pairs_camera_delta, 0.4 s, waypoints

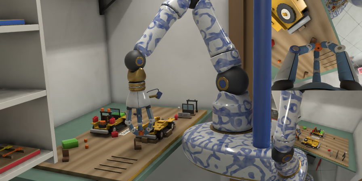R 17 143 1240, 8 98 19, 1 19 -98, 17, tips 0 -13 146, 18 11 147, -14 7 146. Base. Camera 471, -6 -98 -20

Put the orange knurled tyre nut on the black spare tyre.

position x=+18 y=-21 z=+51 rotation rx=-1.5 ry=-21.3 rz=-4.1 grip=-15 thumb thumb_x=+0 thumb_y=+9 thumb_z=-5 index index_x=-15 index_y=-8 index_z=-7 middle middle_x=+13 middle_y=-5 middle_z=-6 | base forward=+0 left=+0 turn_left=+0.0
